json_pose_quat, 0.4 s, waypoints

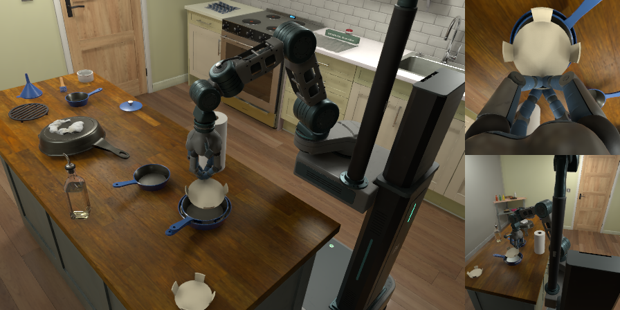R 264 512 123, -1 0 -100, 98 20 0, 2, tips 0 -10 156, 11 0 157, 0 10 156, -11 0 156. Base. Camera -424 1122 818, 57 -60 -56, -70 -71 5
{"arm": {"position": [0.264, 0.512, 0.123], "rotation": [0.003, -0.634, -0.773, 0.000], "gripper": 0.002, "thumb": [0.000, -0.010, 0.156], "index": [0.011, 0.000, 0.157], "middle": [0.000, 0.010, 0.156], "ring": [-0.011, 0.000, 0.156]}, "base": [0.000, 0.000, 0.000]}

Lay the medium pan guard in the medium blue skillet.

{"arm": {"position": [0.271, 0.509, 0.088], "rotation": [0.001, -0.634, -0.773, 0.002], "gripper": 0.000, "thumb": [0.000, 0.010, 0.144], "index": [-0.023, -0.001, 0.130], "middle": [0.000, -0.022, 0.130], "ring": [0.022, 0.000, 0.130]}}
